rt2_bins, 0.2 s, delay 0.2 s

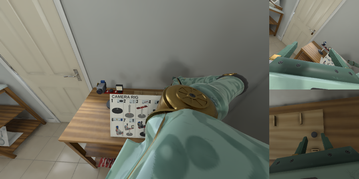R 83 -770 106, 26 -37 -89, -84 -55 -1, 46. L 369 250 344, 68 -73 -7, -64 -64 43, 110. Base. Head -63 38. Camera 71 -76 646, 36 -70 -62, -89 -46 0

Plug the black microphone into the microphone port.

0 130 125 118 128 128 128 148 128 128 128 128 128 128 0 128 128 128 128 128
